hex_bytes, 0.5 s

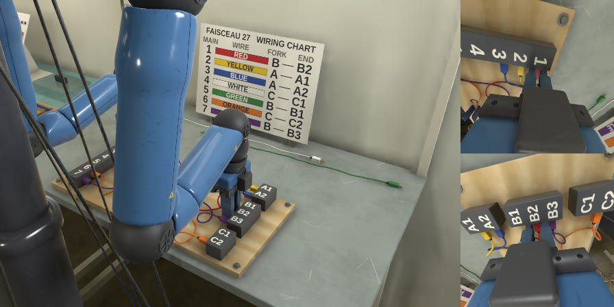R -1 640 776, -1 100 0, -54 -1 -84, 18. L -274 640 1066, 0 100 0, 54 0 84, 11. Base. Camera 1534, 0 53 85, 100 0 0

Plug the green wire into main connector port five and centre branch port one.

7F4800802800800800C9F7F3800802800800800B99800800800
